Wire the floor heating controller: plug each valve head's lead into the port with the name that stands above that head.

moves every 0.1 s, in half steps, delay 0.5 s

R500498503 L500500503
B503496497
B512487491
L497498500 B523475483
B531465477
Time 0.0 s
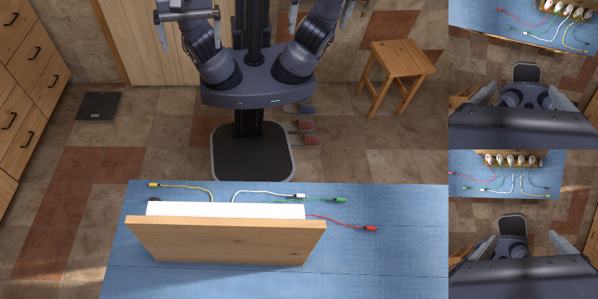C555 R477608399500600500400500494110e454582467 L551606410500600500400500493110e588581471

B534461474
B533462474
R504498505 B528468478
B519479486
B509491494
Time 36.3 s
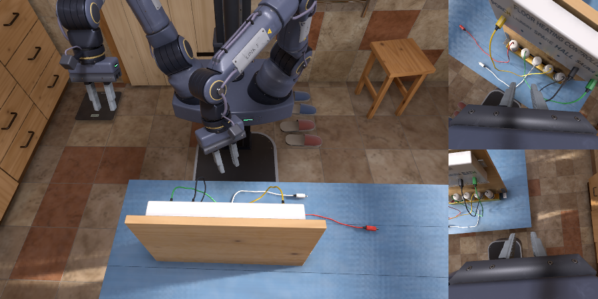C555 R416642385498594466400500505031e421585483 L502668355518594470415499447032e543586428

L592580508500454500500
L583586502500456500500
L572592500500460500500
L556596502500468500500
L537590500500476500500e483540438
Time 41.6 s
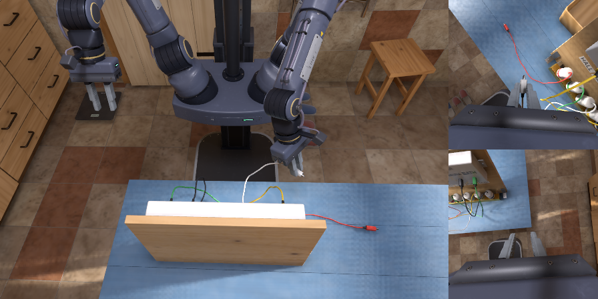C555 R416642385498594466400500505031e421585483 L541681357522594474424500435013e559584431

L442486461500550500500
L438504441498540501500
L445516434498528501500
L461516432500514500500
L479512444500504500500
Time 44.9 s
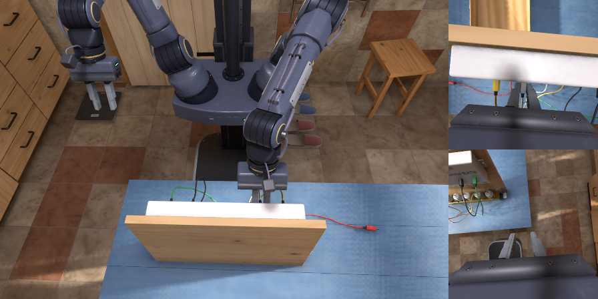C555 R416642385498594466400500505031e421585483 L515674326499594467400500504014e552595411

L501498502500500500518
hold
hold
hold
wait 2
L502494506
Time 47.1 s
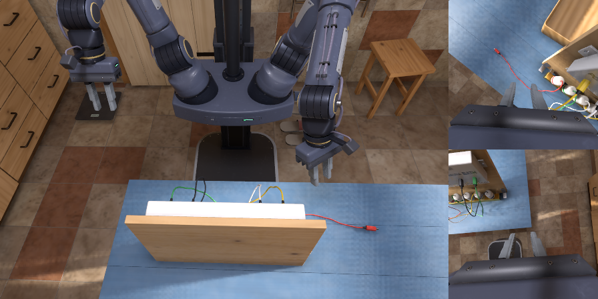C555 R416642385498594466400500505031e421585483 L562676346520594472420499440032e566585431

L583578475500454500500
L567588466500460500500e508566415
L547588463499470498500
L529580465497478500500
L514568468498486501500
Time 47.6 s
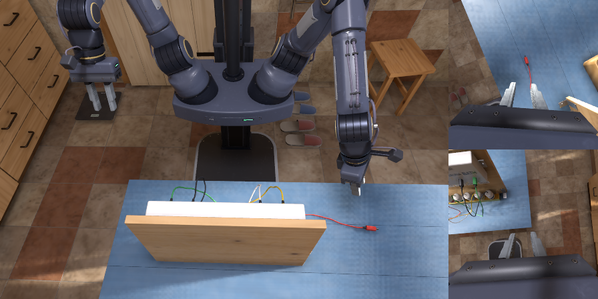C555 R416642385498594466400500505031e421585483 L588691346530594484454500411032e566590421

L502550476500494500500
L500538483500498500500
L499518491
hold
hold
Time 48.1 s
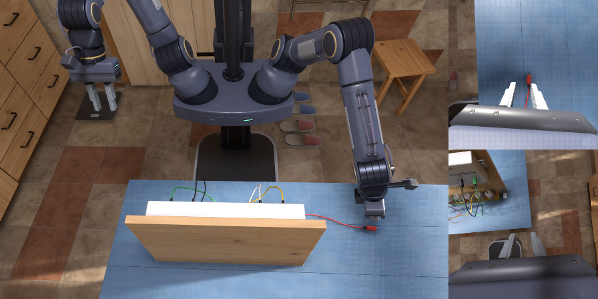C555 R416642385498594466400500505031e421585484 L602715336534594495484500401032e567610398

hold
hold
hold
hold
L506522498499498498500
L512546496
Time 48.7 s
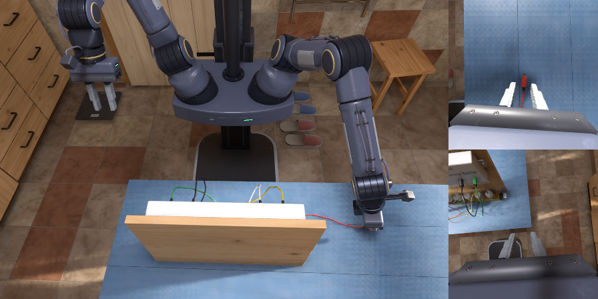C555 R416642385498594466400500505031e421585484 L602721334534594495485500401032e567615394

L510550497
L504536499498500501500
L500518500
hold
hold
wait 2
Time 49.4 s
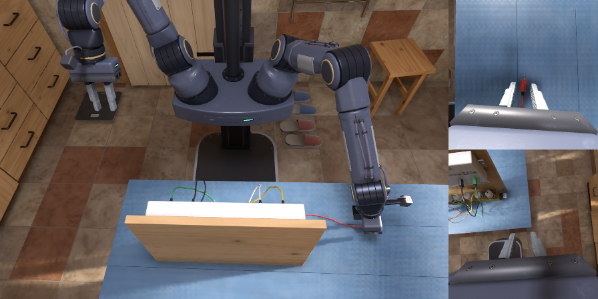C555 R416642385498594466400500505031e421585484 L604728333534594495486500401032e567620391

L501500502500500500469
hold
hold
hold
hold
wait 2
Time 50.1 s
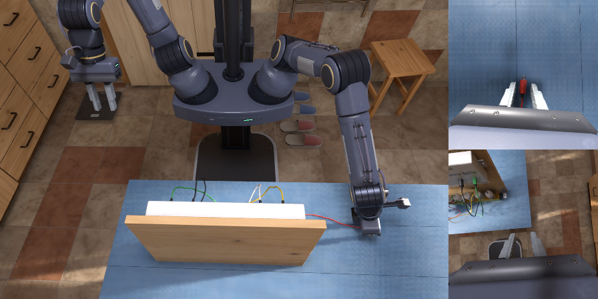C555 R416642385498594466400500505031e421585484 L604731333534594495486499401032e567621390

hold
L496480505500504500500
L489450513500512500500
L482418520500520500500
L479394525500524500500
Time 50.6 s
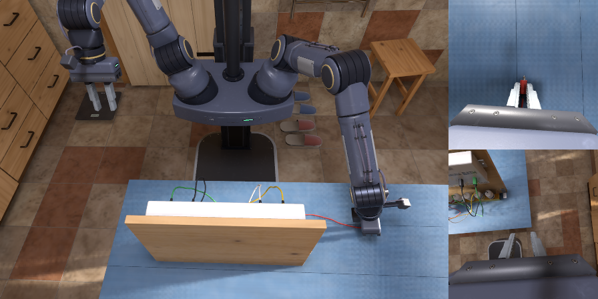C555 R416642385498594466400500505031e421585484 L604731333534594495486499401014e567621390

L470382527500528500500
L458384528502532499500
L442392529502536499500
L424402528501540502500
L408416527501540502500e504454574
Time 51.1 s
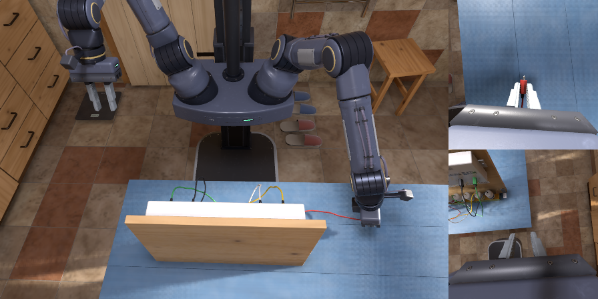C555 R416642385498594466400500505031e421585484 L601715336533594490473499404014e567608399

L396438523502540499500
L384452520502540499500
L378464519500540500500
L374470520500540500500
L376474520501538502500
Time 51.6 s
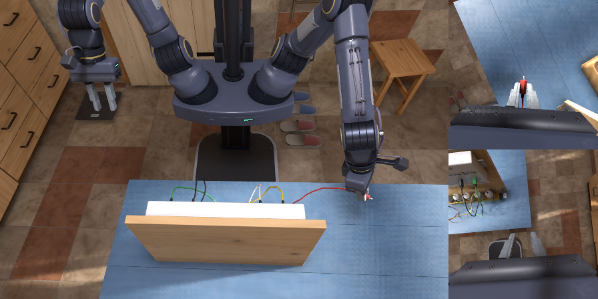C555 R416642385498594466400500505031e421585483 L583688343528594479442499419014e567590421

L375474519501538502500
L372472518500540500500
L372472518500540500500
L371472517501542502500
L372478511501540502500
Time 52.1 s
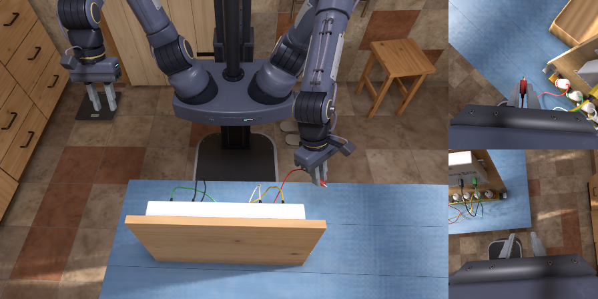C555 R416642385498594466400500505031e421585483 L550678348519594471416500446014e563585430

L371482502500538500500
L377494483500534500500
L387506460498530501500
L415518443500520503500
L445520434500510503500
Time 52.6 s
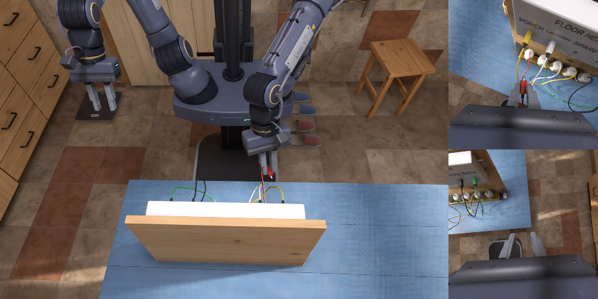C555 R416642385498594466400500505031e421585483 L515671352507594467402500481014e556585429

L473516436498504501500
L490508448
L501502467
L502498486
hold
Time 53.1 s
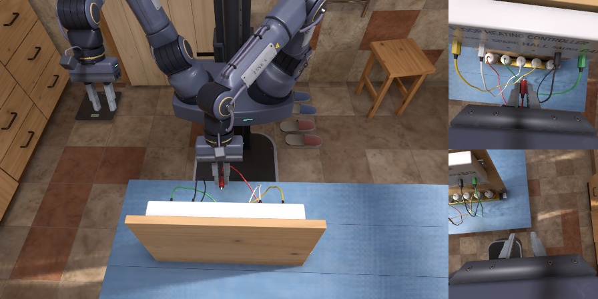C555 R416642385498594466400500505031e421585483 L488673341499594466400500504014e540593415

L502498503500500500500
hold
hold
hold
hold
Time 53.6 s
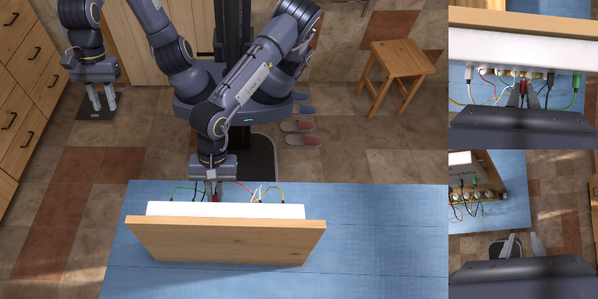C555 R416642385498594466400500505031e421585484 L487674333499594466400500504014e537597410

hold
L504498495
L502496489
L501498487
L502498489
L503500490
L502498489
L503498488
L502498486
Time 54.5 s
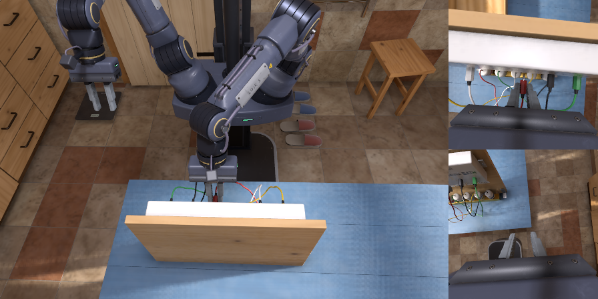C555 R416642385498594466400500505031e421585483 L487674331499594466400500504014e537598408

L503500483
L502500482
L503500483
L503500483
L502500486
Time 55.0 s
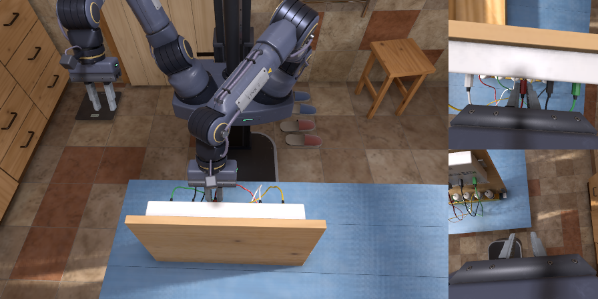C555 R416642385498594466400500505031e421585483 L487674328499594467400500504014e536600406

L503500490
L502500496
L503500500
L504498502
hold
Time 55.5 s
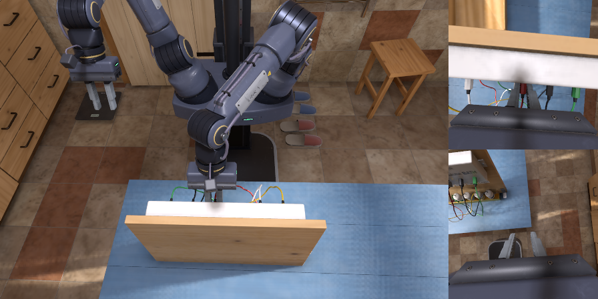C555 R416642386498594466400500505031e421585483 L487674327499595467400500504014e535601405

hold
L504498502500500500528
hold
hold
hold
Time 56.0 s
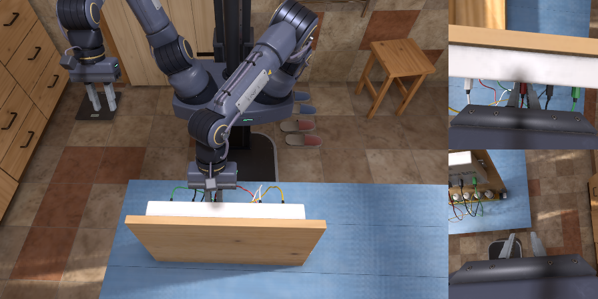C555 R416642385498594466400500505031e421585483 L487674327499594466400500504014e536600406

L500500503
hold
L501494504
L503470518
L505446534
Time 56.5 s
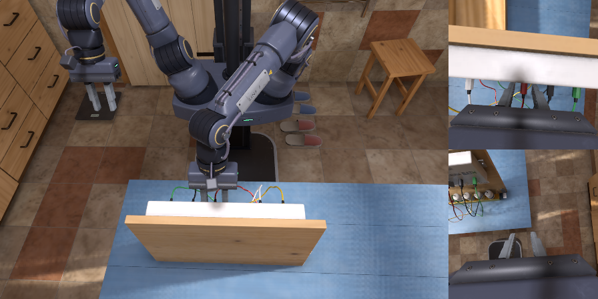C555 R416642385498594466400500505031e421585483 L487674327499594466400500504042e536600406

L513430555
L519426575
L526430590
L530446592500500500500e554460565
L530456582
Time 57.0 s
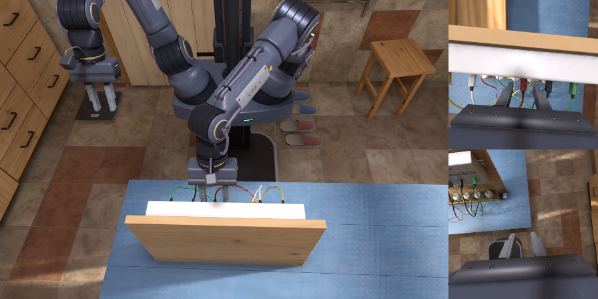C555 R416642385498594466400500505031e421585484 L487668331499594466400500504042e537597410

L526464570
L516474553500500500500
L513482538
L508490521
hold
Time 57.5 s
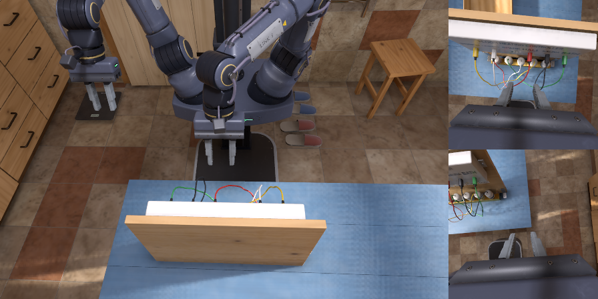C555 R416642385498594466400500505031e421585483 L493653351498594465400500505042e547587424

hold
hold
hold
hold
hold
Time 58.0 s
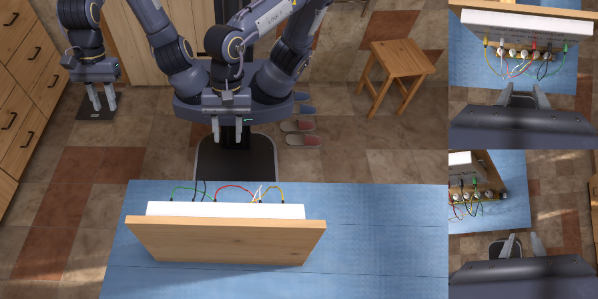C555 R416642385498594466400500505031e421585483 L496648361498594465400500505042e555583433

hold
hold
hold
hold
hold
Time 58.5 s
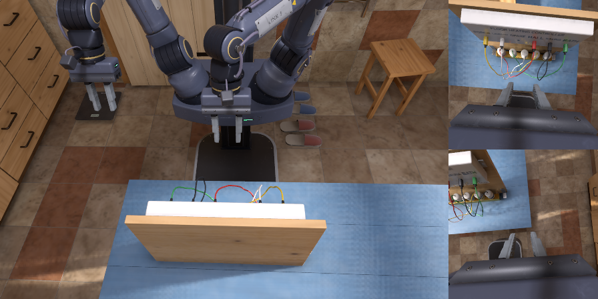C555 R416642385498594466400500505031e421585483 L496648361498594466400500505042e555583433

hold
hold
hold
hold
hold
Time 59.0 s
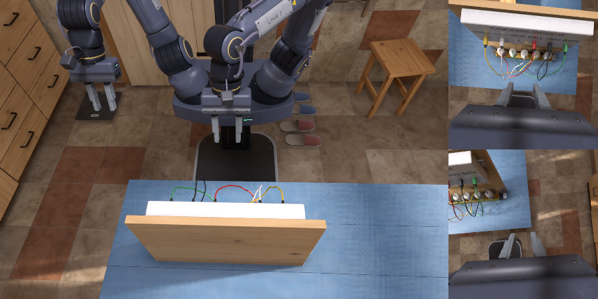C555 R416642385498594466400500505031e421585483 L496648361498594466400500505042e555583433

done
